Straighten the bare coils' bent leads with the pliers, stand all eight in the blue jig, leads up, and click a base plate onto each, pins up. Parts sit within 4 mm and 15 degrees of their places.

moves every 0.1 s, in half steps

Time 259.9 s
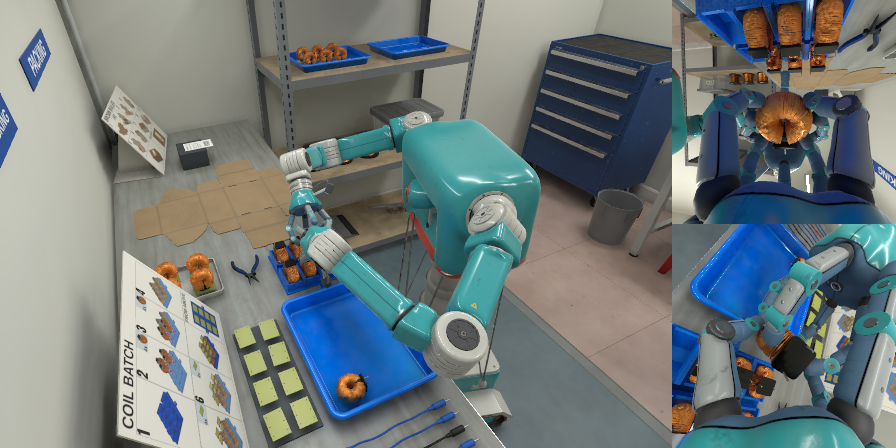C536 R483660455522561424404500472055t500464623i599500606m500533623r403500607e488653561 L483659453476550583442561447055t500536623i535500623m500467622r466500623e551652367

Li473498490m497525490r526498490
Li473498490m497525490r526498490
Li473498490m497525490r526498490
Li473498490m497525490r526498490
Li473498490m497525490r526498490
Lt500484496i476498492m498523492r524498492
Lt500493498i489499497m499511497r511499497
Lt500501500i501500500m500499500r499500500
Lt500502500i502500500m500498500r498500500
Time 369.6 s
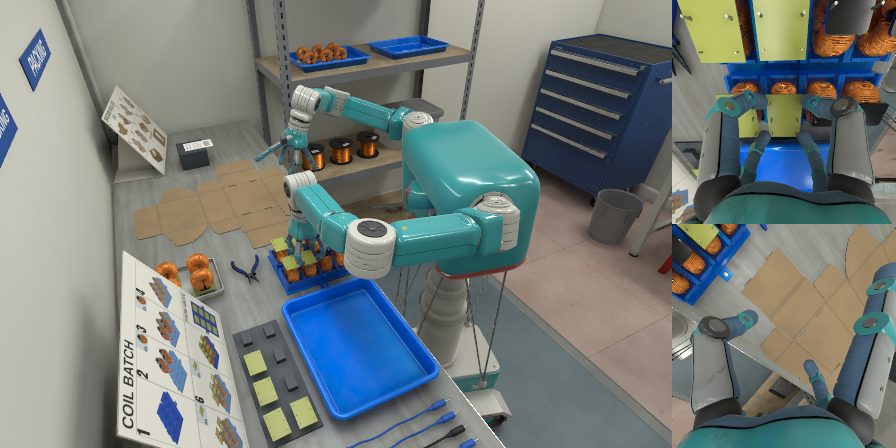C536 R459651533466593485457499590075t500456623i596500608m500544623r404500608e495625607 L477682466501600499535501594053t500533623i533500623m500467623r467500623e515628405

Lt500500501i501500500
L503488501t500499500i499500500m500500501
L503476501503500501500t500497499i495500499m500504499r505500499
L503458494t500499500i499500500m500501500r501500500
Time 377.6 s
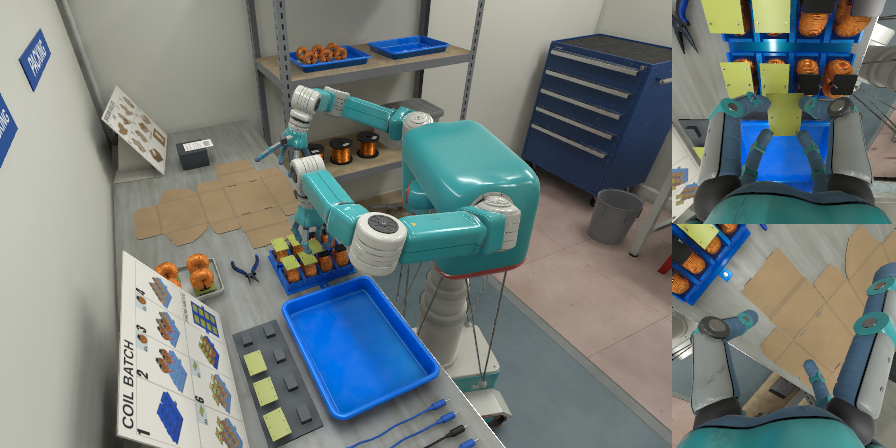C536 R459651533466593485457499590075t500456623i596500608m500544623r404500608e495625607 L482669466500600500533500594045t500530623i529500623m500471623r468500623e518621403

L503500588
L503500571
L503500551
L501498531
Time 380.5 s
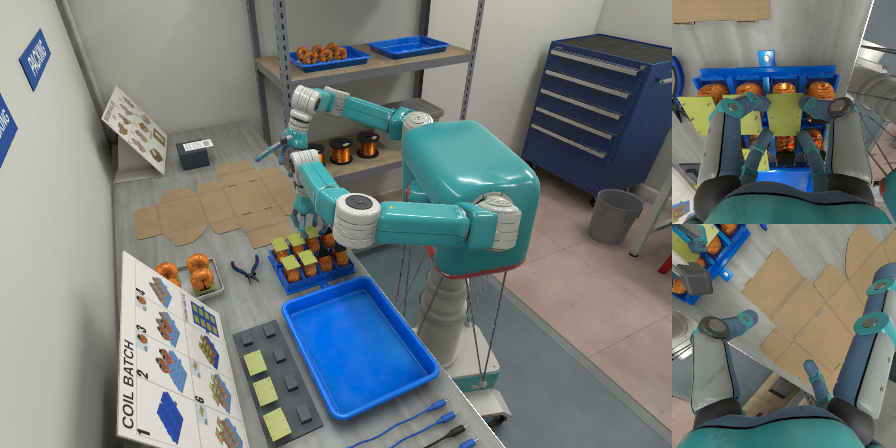C536 R459651533466593485457499590075t500456623i596500608m500544623r404500608e495625607 L478679492500600500536500593045t500530623i529500623m500471623r468500623e510627427

L500504500
L501504502
L503506501
L503498501
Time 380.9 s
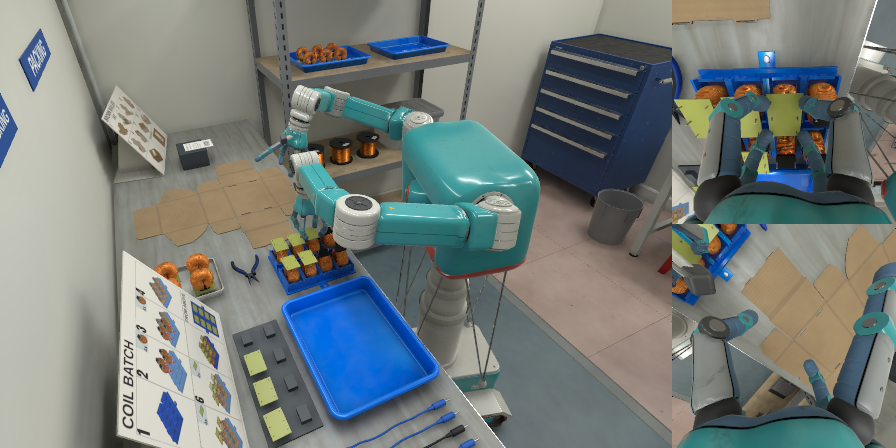C536 R459651533466593485457499590075t500456623i596500608m500544623r404500608e495625607 L478681492500600500536500593045t500530623i529500623m500471623r468500623e509627427

hold
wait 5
L502502499
L504506498
L504510498
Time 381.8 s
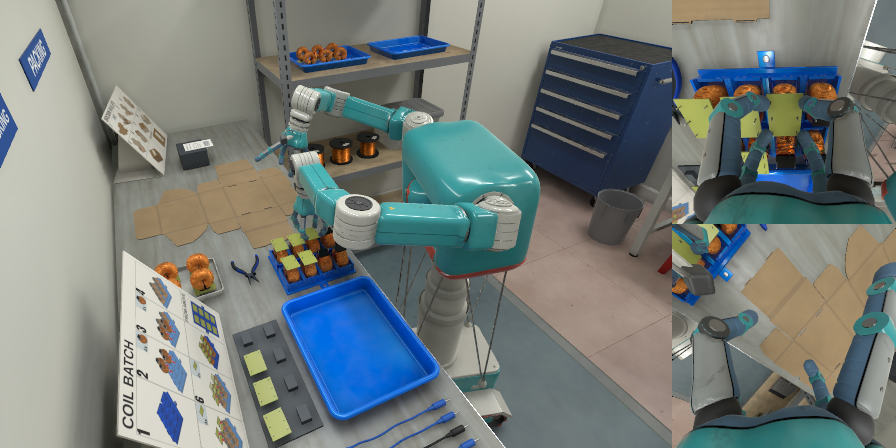C536 R459651533466593485457499590075t500456623i596500608m500544623r404500608e495625607 L478681492500600500536500593045t500530623i529500623m500471623r468500623e509627427

L504514498
L503518501
L503520501
L500524500
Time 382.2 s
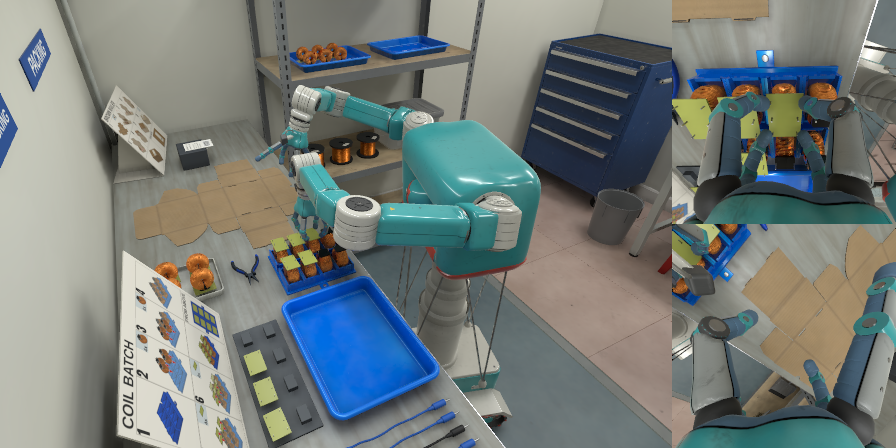C536 R459651533466593485457499590075t500456623i596500608m500544623r404500608e495625607 L478681492500600500536500593045t500530623i529500623m500471622r468500623e509628427

L500528500
hold
hold
L500520500
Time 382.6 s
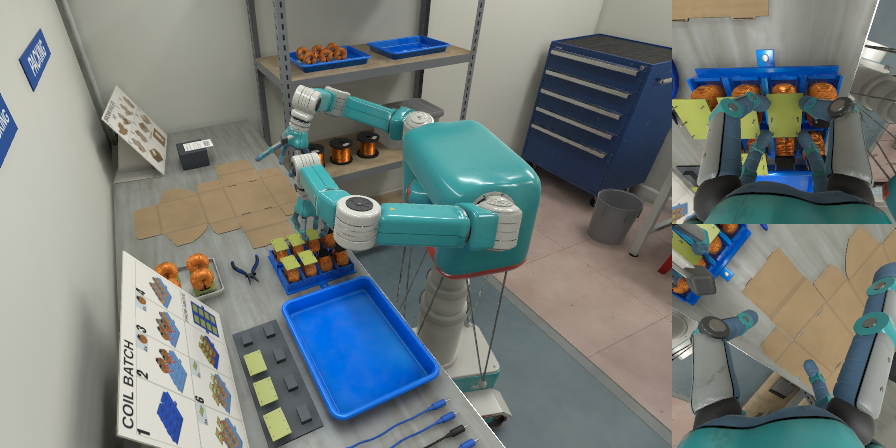C536 R459651533466593485457499590075t500456623i596500608m500544623r404500608e495626607 L478682492500600499536501593045t500530623i529500623m500471621r468500622e509628427

L500512500
L501504502
L501496502
hold
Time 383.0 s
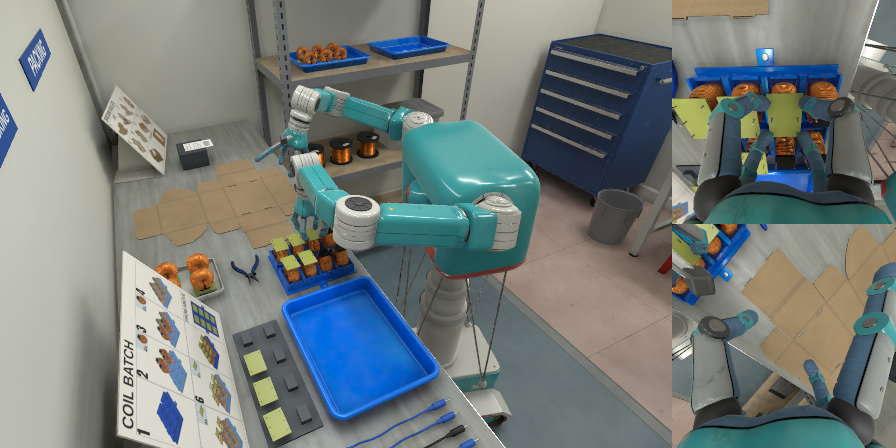C536 R459651533466593485457499590075t500456623i596500608m500544623r404500608e495626607 L478682492501600499536501593045t500530623i529500623m500471622r468500623e509628427

L501496502
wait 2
Lr513500497
Lt500494498i491500497m500509498r510500498
Lt500499499i499500499m500501500r503500499
Lt500503500i504500500m500496501r499500500
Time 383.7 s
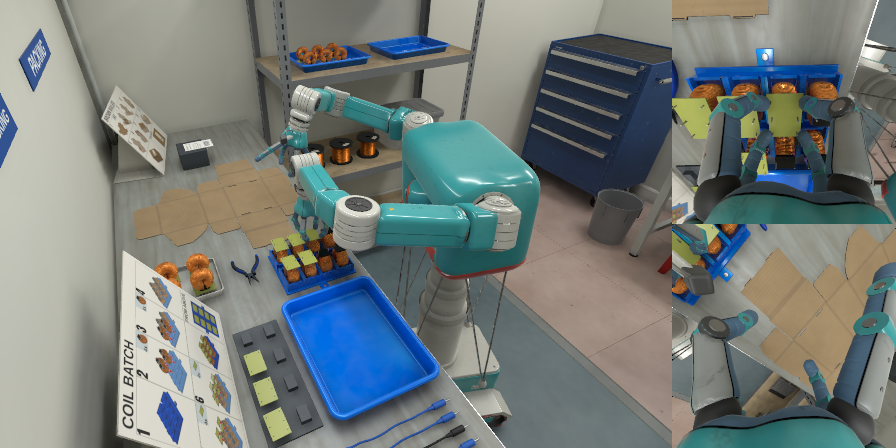C536 R459651533466593485457499590075t500456623i596500608m500544623r404500608e495625607 L478681492501600499536501593046t500530623i529500623m500471622r468500623e509628427

Lt500504500m500495501r498500500
Li505500500m500495501
Li502500500
Lm500499500
L502494499
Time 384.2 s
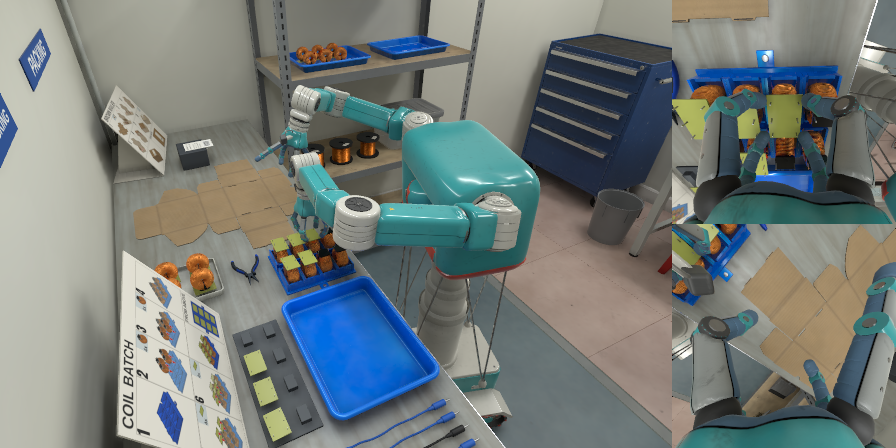C536 R459651533466593485457499590075t500456623i596500608m500544623r404500608e495625607 L478681492500600500536500593054t500534623i534500623m500466623r466500623e509628427

L502482499
L502468499
L498452488
L492444470
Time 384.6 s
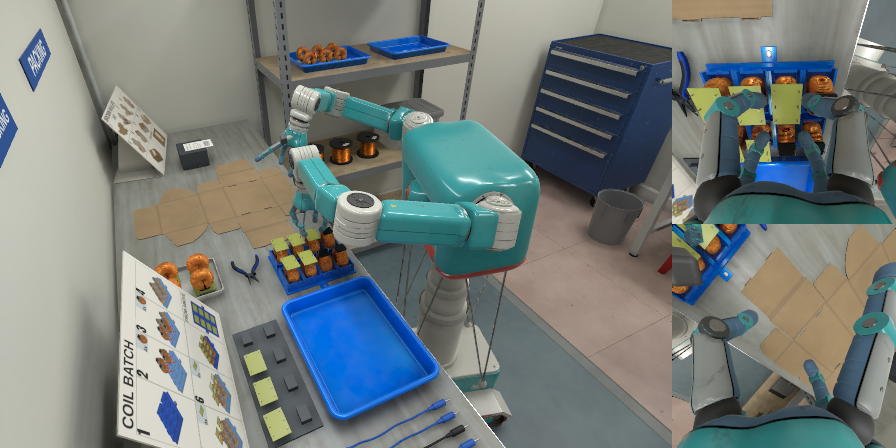C536 R459651533466593485457499590075t500456623i596500608m500544623r404500608e495625607 L478676491500600500536500593054t500534623i534500623m500466623r466500623e510625426

L485460440
L478486411501498502500
L475500397
L474502395500498500500
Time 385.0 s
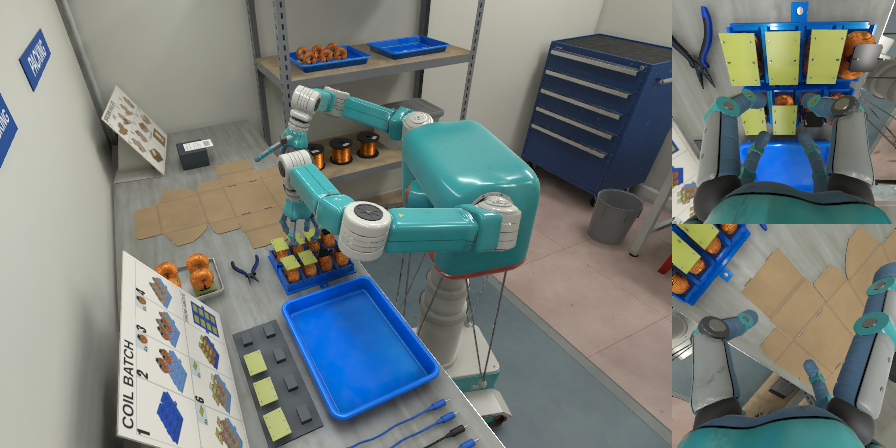C536 R459651533466593485457499590075t500456623i596500608m500544623r404500608e495625607 L472671471499600501535500594054t500534623i534500623m500466623r466500623e513623413

L475502397
L475502397500498500500
L474504395
L474504395500498500500
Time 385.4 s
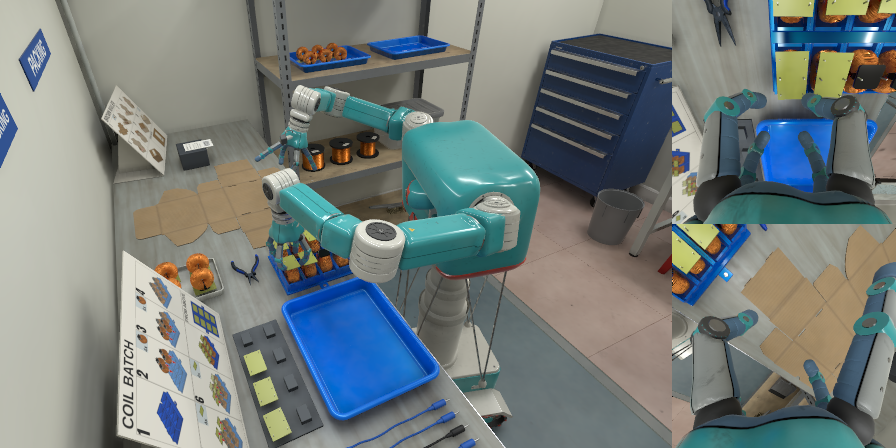C536 R459651533466593485457499590075t500456623i596500608m500544623r404500608e495625607 L466672449500600501534499594054t500534623i534500623m500466623r466500623e518625399

L475502397500498500500
L475502397
L475506397
L473512398500498500500
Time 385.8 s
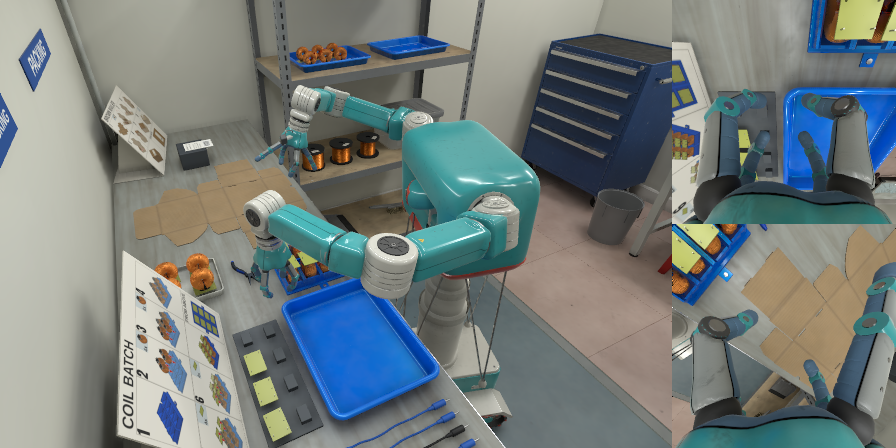C536 R459651533466593485457499590075t500456623i596500608m500544623r404500608e495625607 L461674429500600501533499594054t500534623i534500623m500466623r466500623e523626391

L474516400
L476518399
L477520401
L476520406
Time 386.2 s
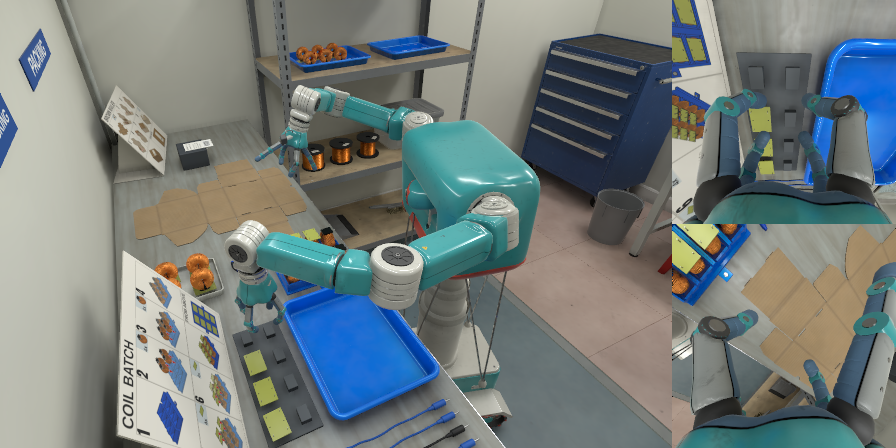C536 R459651533466593485457499590075t500456623i596500608m500544623r404500608e495625607 L456678408500600502532499595054t500534623i534500623m500466623r466500623e526629387

L479518420
L485514435
L489508456
L493504472
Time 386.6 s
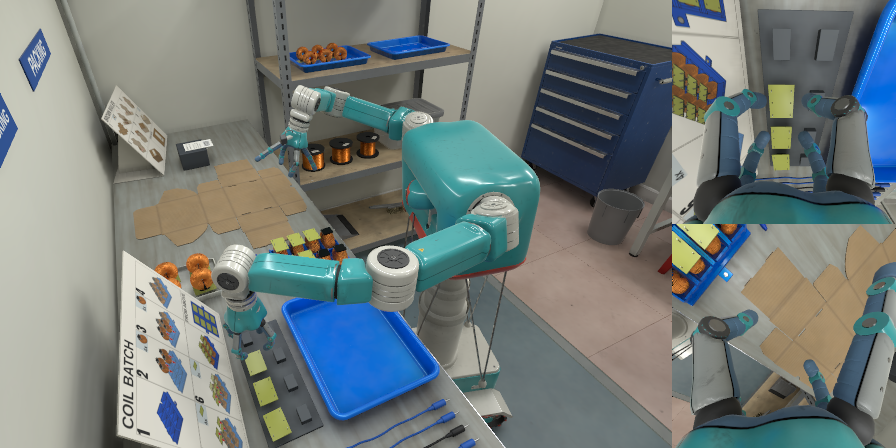C536 R459651533466593485457499590075t500456623i596500608m500544623r404500608e495625607 L451682393500600502532499595054t500534623i534500623m500466623r466500623e524632388

L498500488
hold
L503498501
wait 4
L504516498498500501500t500503500i503500500m500497500r497500500
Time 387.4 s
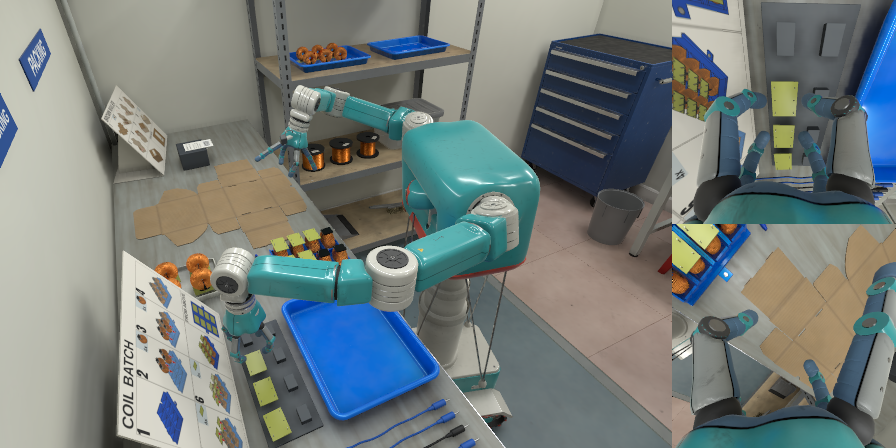C536 R459651533466593485457499590075t500456623i596500608m500544623r404500608e495625607 L451682392500600501532499595054t500534623i534500623m500466623r466500623e524632389

L504536495
L504546495497502499500
L504544498
L503534501
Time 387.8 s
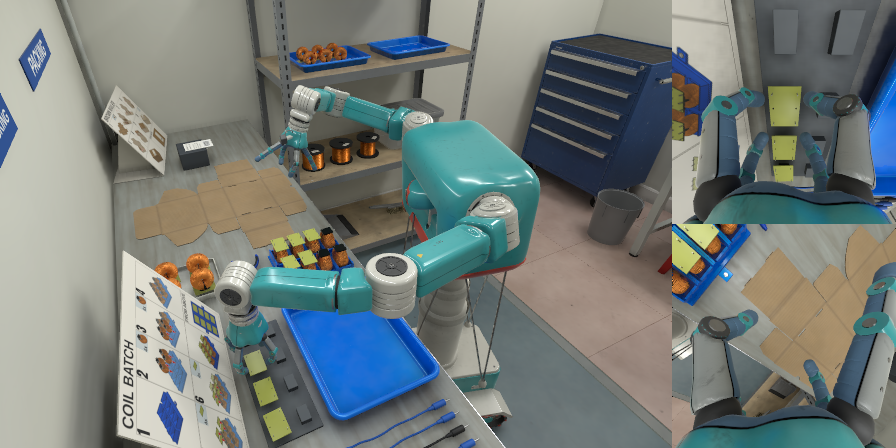C536 R459651533466593485457499590075t500456623i596500608m500544623r404500608e495625607 L452691391500600499533501594059t500537623i536500623m500464623r464500623e525636388

L500522500
hold
hold
L502496499
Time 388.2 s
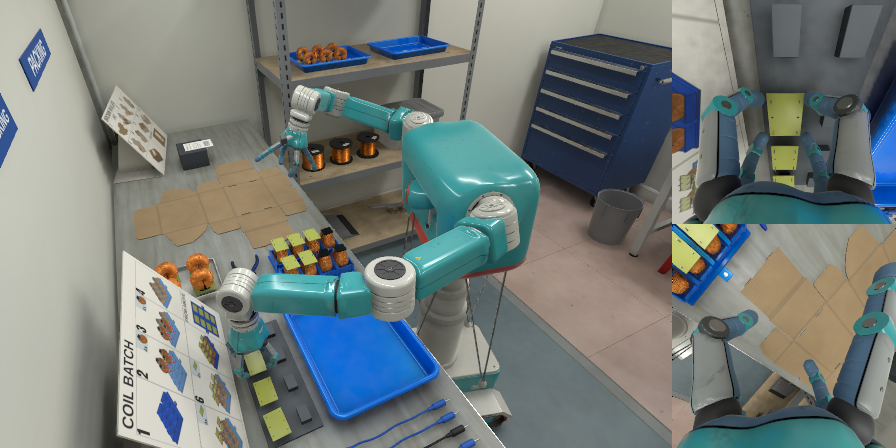C536 R459651533466593485457499590075t500456623i596500608m500544623r404500608e495625607 L452695391500600500533500594060t500537623i536500623m500464623r464500623e524638388

hold
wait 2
Lt500492500i495500500m500505500r508500500
Lt500490500r510500500
Lt500495500i495500500m500505500r505500500
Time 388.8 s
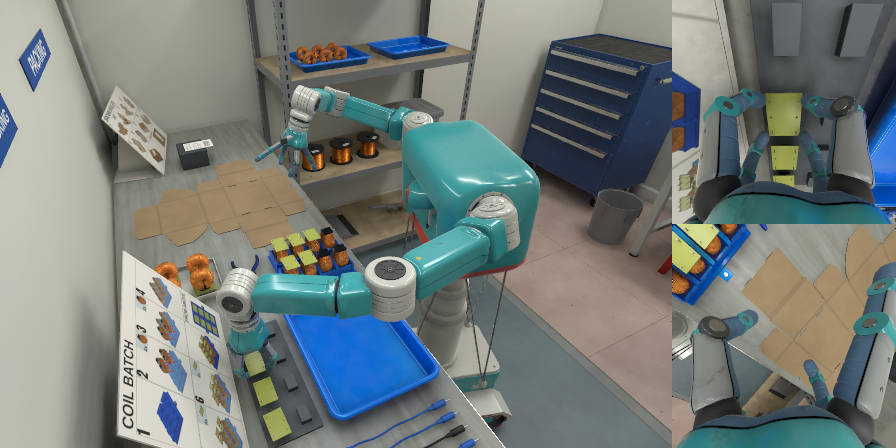C536 R459651533466593485457499590075t500456623i596500608m500544623r404500608e495625607 L452695391500600500533500594051t500531623i534500623m500466623r469500623e524638388

Lt500496500i495500500m500505500r505500500
Li495500500m500505500
Li495500500m500505500
Lt500498499i496500499m500505499r504500499
Lt500494498i491500497m500510497r510500497
Lt500491497i486500495m500515495r514500495
hold
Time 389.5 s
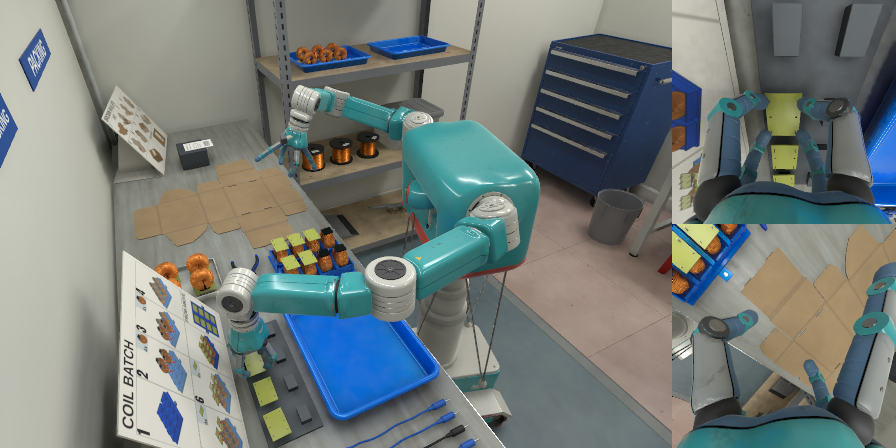C536 R459651533466593485457499590075t500456623i596500608m500544623r404500608e495625607 L452695391500600500533501594046t500528623i531500623m500469624r470500623e524638388

hold
hold
L501484502
L501466502
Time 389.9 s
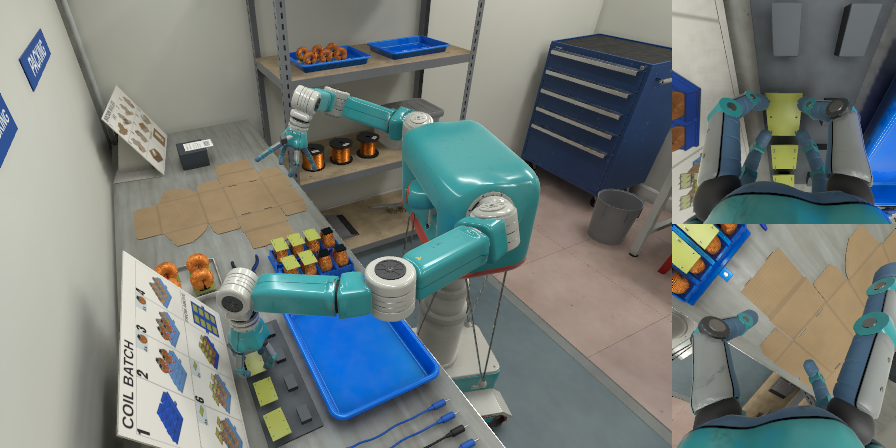C536 R459651533466593485457499590075t500456623i596500608m500544623r404500608e495625607 L452694391500600500533500594046t500528623i531500623m500469624r470500623e524638388

L503448501
L505436504
L513428523
L525428546
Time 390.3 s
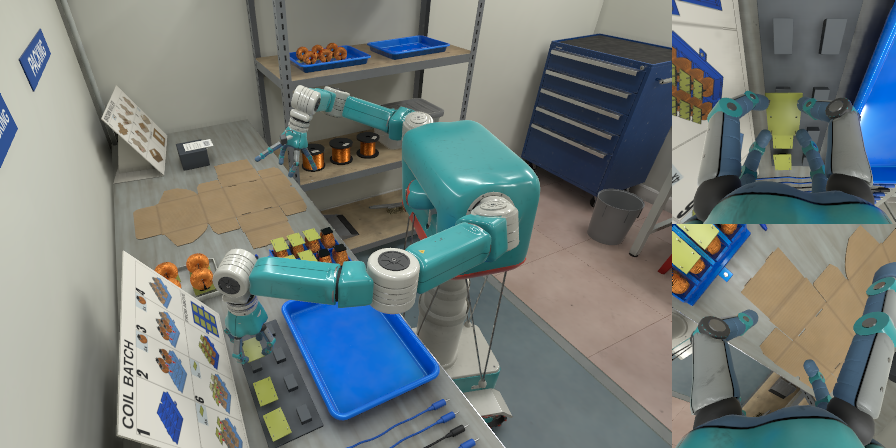C536 R459651533466593485457499590075t500456623i596500608m500544623r404500608e495625607 L452682393500600500533501594046t500528623i531500623m500469624r470500623e525632387

L539442567
L547460581
L551470588
L552474590e509476495
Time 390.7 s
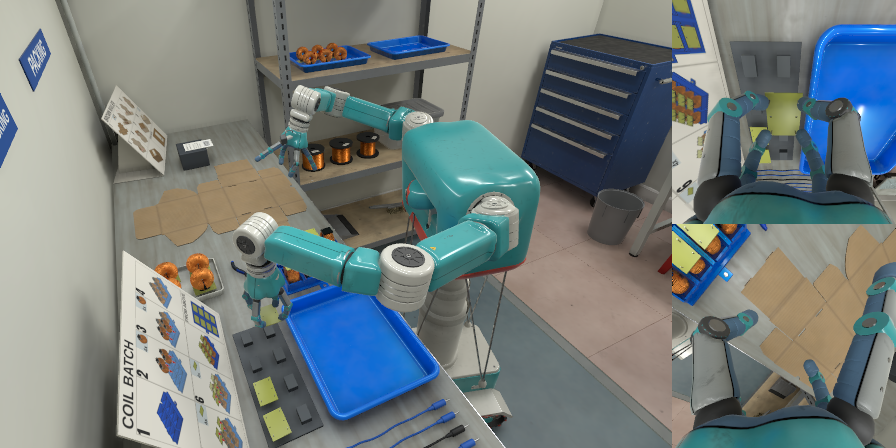C536 R459651533466593485457499590075t500456623i596500608m500544623r404500608e495625607 L462672409500600499533501594046t500528623i531500623m500469624r470500623e530626383

L552476590e504478500
L553480592
L551484593
L553492592
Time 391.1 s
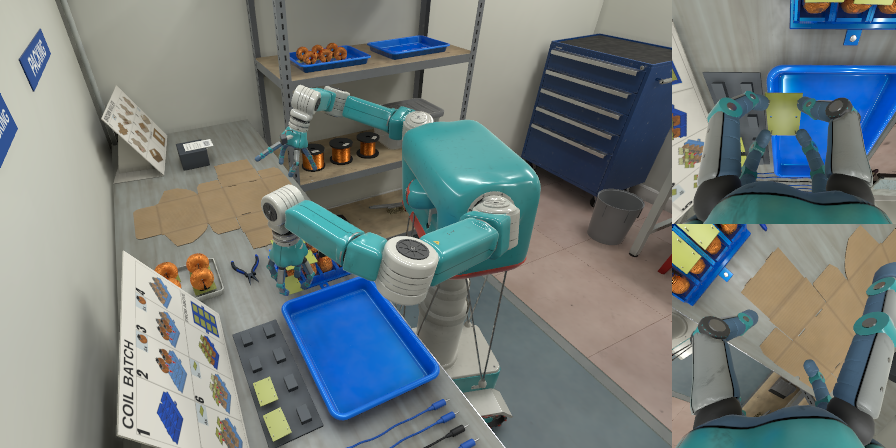C536 R459651533466593485457499590075t500456623i596500608m500544623r404500608e495625607 L473669428500600499533501594046t500528623i531500623m500469624r470500623e530623384

L551496593502500499500
L552498595
L550500591
L549500585
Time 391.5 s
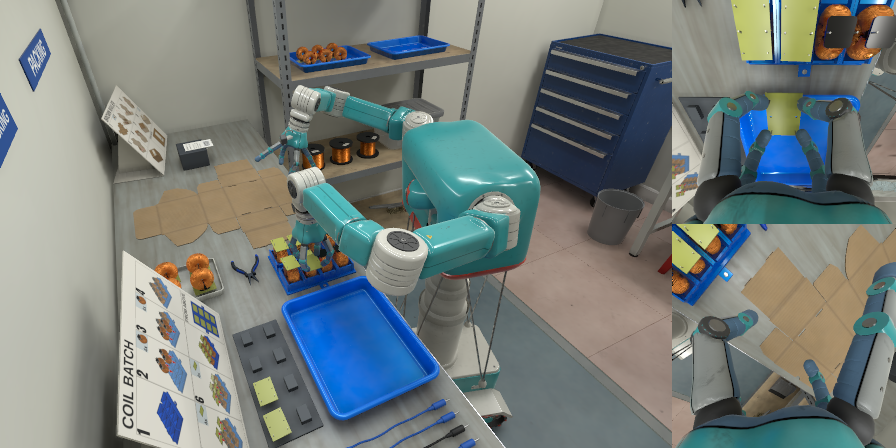C536 R459651533466593485457499590075t500456623i596500608m500544623r404500608e495625607 L483669448500600500533500594046t500528623i531500623m500469624r470500623e525622389

L543502574
L536500560
L526500543
L516498525
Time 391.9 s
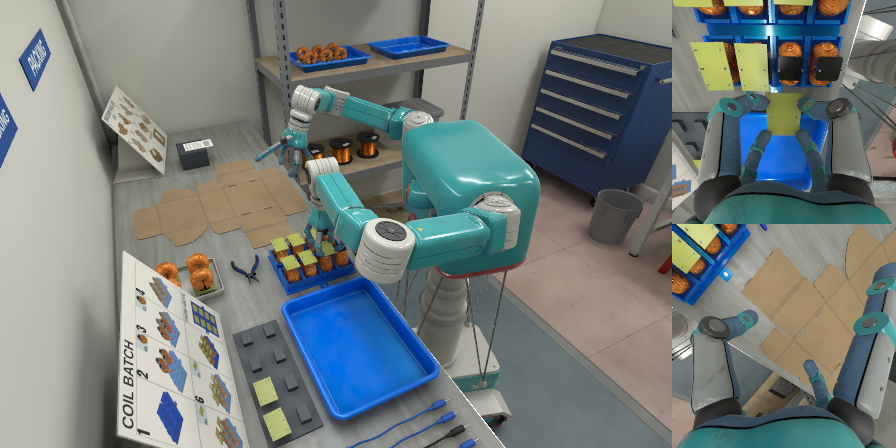C536 R459651533466593485457499590075t500456623i596500608m500544623r404500608e495625607 L491670461500600500533500594046t500528623i531500623m500469624r470500623e521621396

L509498511
L503498505
hold
hold
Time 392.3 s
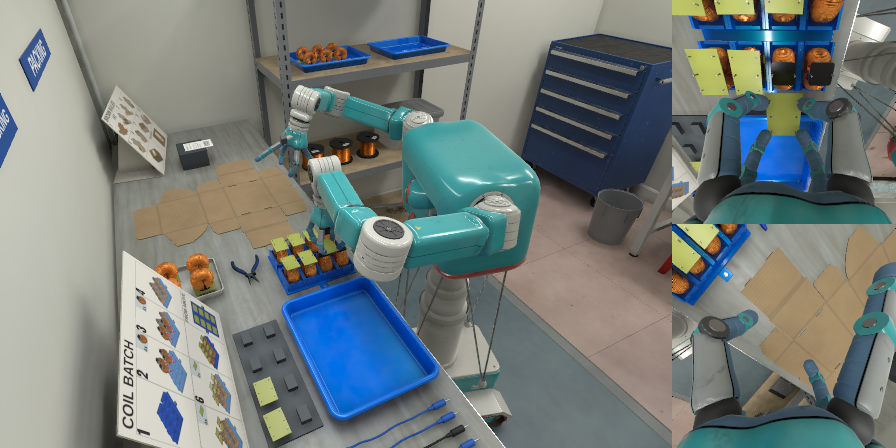C536 R459651533466593485457499590075t500456623i596500608m500544623r404500608e495625607 L492670463500600500533500594046t500528623i531500623m500469624r470500623e521621397

hold
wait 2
L494506515500498500500
L489516529
L485524536500498500500
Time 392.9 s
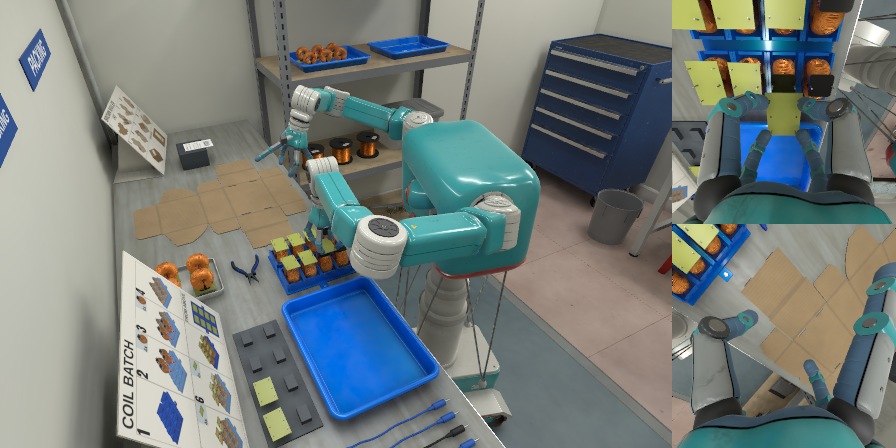C536 R459651533466593485457499590075t500456623i596500608m500544623r404500608e495625607 L490672466500600500532500595046t500528623i531500623m500469624r470500623e519622399

L487526530e485508527
L493522520500498500500
L497514511
L500506504
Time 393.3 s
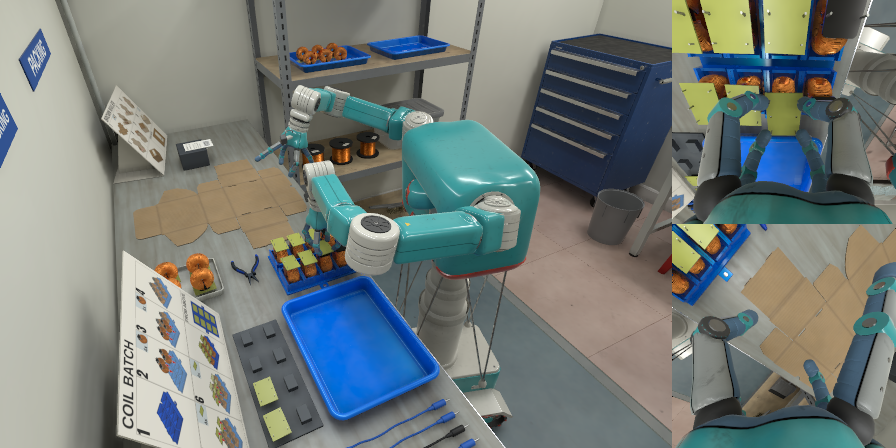C536 R459651533466593485457499590075t500456623i596500608m500544623r404500608e495625607 L488677471501600500531500595046t500528623i531500623m500469624r470500623e516624404

hold
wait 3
L500498500
L501502502
L501504502
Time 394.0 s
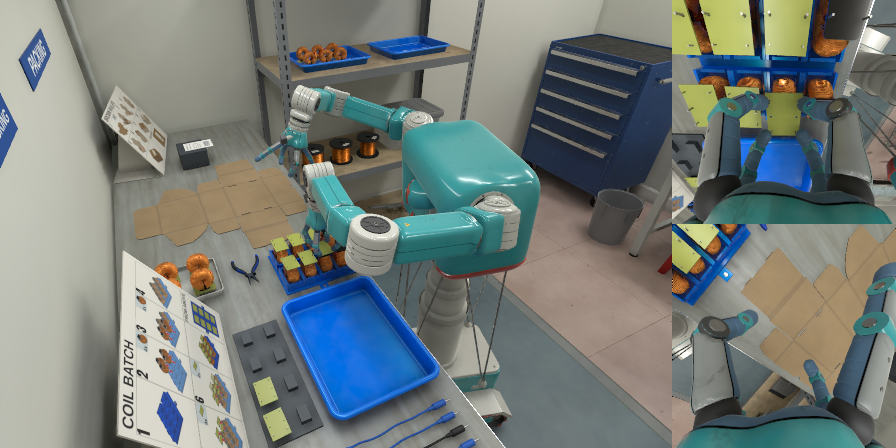C536 R459651533466593485457499590075t500456623i596500608m500544623r404500608e495625607 L488678471500600500531500595046t500528623i531500623m500469624r470500623e516624404

L503504501
L502506499
L503506501
L503506501
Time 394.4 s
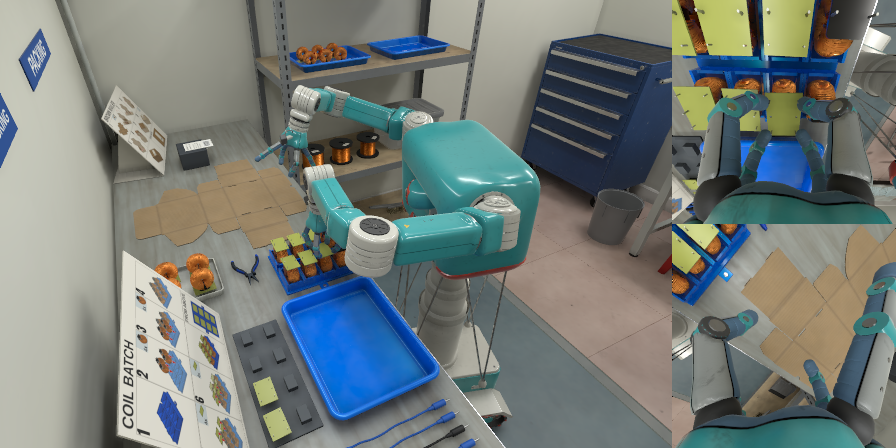C536 R459651533466593485457499590075t500456623i596500608m500544623r404500608e495625607 L488679471501600500531500595046t500528623i531500623m500469624r470500623e516625404

L503504501
L502504499
L500504500
L501506502
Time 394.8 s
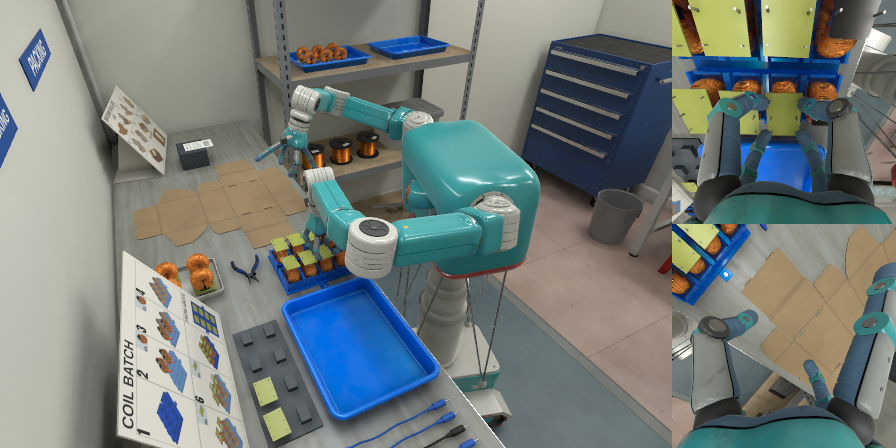C536 R459651533466593485457499590075t500456623i596500608m500544623r404500608e495625607 L488681471501600500531500595046t500528623i531500623m500469623r470500623e516626404

L503506501
L503496501
hold
L500498500
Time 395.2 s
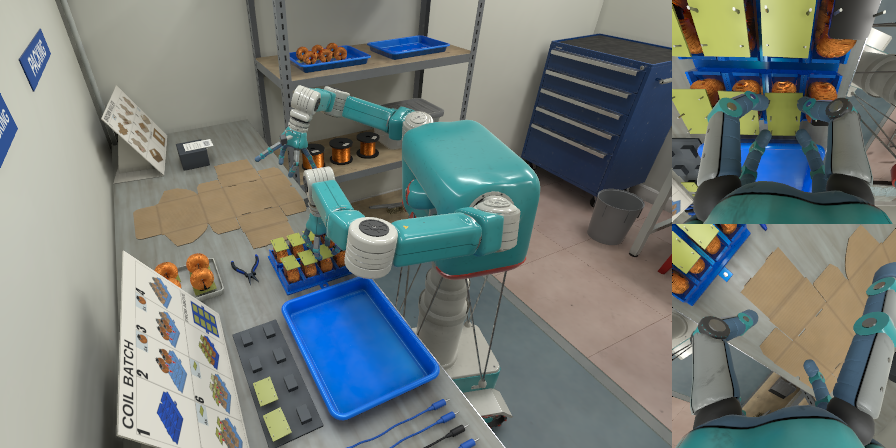C536 R459651533466593485457499590075t500456623i596500608m500544623r404500608e495625607 L488681471501600500531500595046t500528623i531500623m500469623r470500623e516626404

hold
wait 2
L504502503
L504506503
L502510504
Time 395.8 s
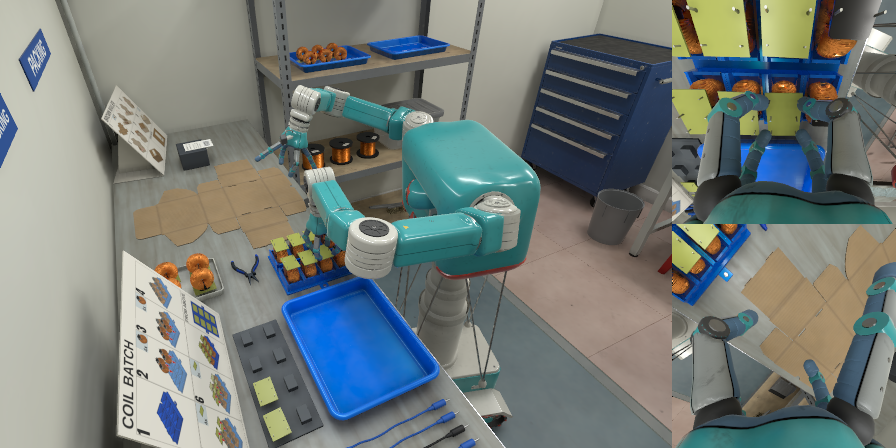C536 R459651533466593485457499590075t500456623i596500608m500544623r404500608e495625607 L488681471500600500531500595046t500528623i531500623m500469623r470500623e516626404

L502514504
L502518504
L502522504
L502526504
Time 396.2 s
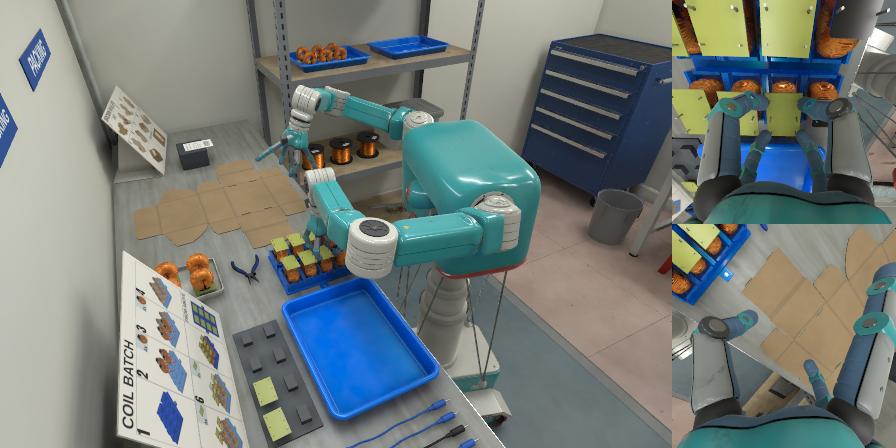C536 R459651533466593485457499590075t500456623i596500608m500544623r404500608e495625607 L488682471500600499531501595046t500528623i531500623m500469623r470500623e516627404

L502530504
L502530504502500499500
hold
L502522504
L502514504
L502508504
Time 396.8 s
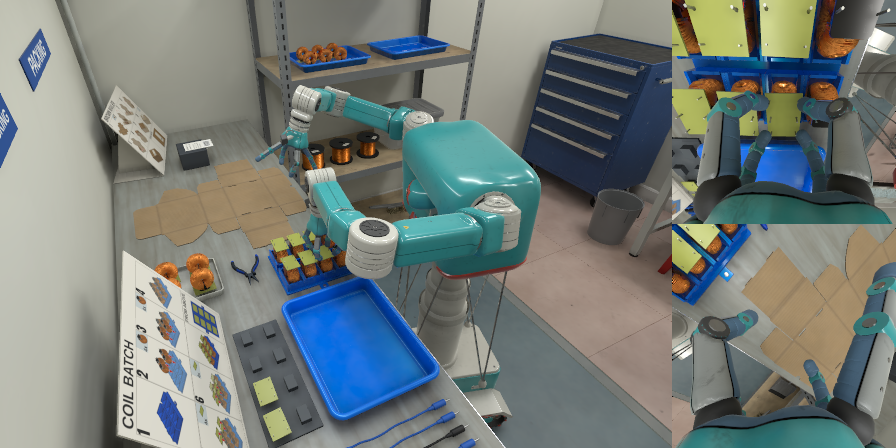C536 R459651533466593485457499590075t500456623i596500608m500544623r404500608e495626607 L488682471500600499531501595046t500528623i531500623m500469622r470500622e516627404

L502500504
hold
L502500504
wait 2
L501498502500500500500
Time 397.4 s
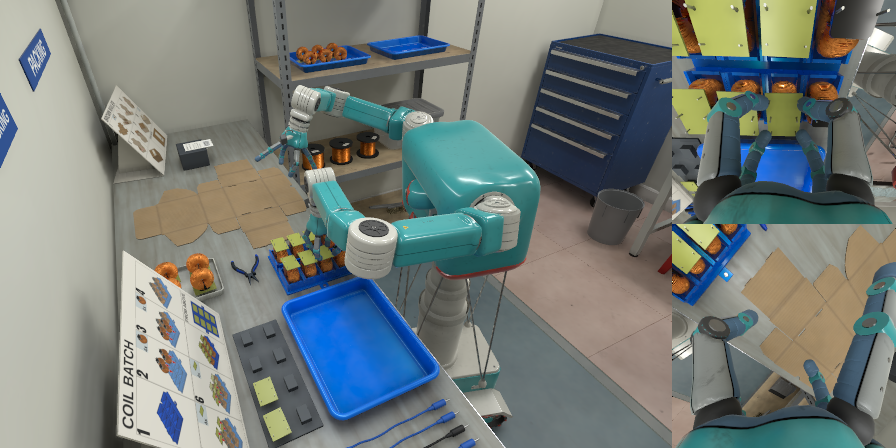C536 R459651533466593485457499590075t500456623i596500608m500544623r404500608e495625607 L488682471500600499531501595046t500528623i531500623m500469623r470500623e516627404

hold
hold
hold
L503498501500500500500
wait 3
Lm500514496
Lt500493498i489500497m500512497r512500497
Lt500498499i494500499m500506499r506500499
Lt500503500i501500500m500501500r499500500
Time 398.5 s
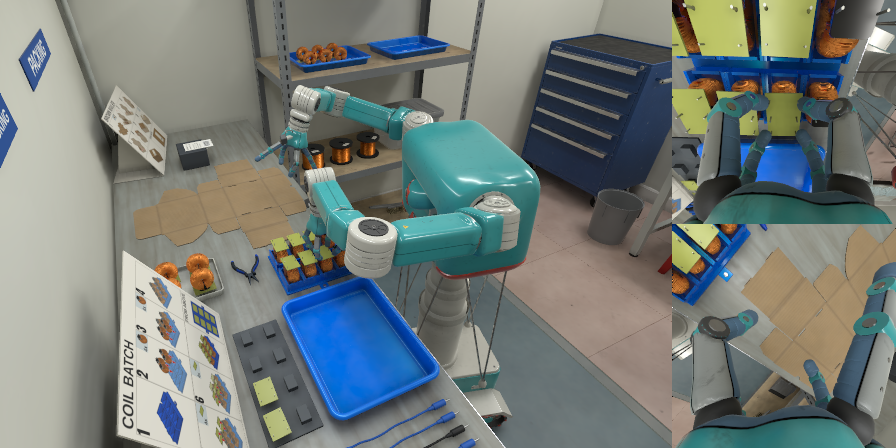C536 R459651533466593485457499590075t500456623i596500608m500544623r404500608e495625607 L488682471500600499531501595046t500528623i531500623m500469623r470500623e516626404

L500498500t500505500i502500500m500498500r497500500
Lr496500500
Lt500504500i502500500m500498500
Lt500502500
Lt500500501r499500500
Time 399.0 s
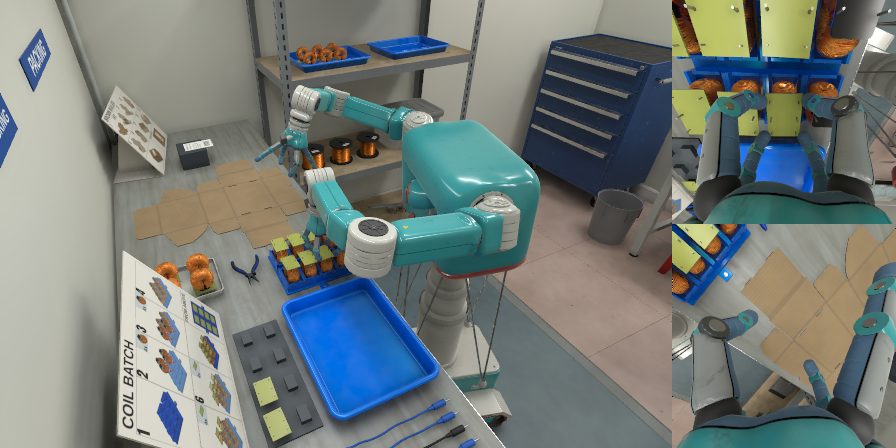C536 R459651533466593485457499590075t500456623i596500608m500544623r404500608e495625607 L488682471500600499531501595053t500534623i533500623m500467623r467500623e516626404

L503490501503500501500t500499500
L504476503t500497499i496500499m500505499r505500499
L500458496t500499499i500500501m500500501r501500500
L496444484m500499500
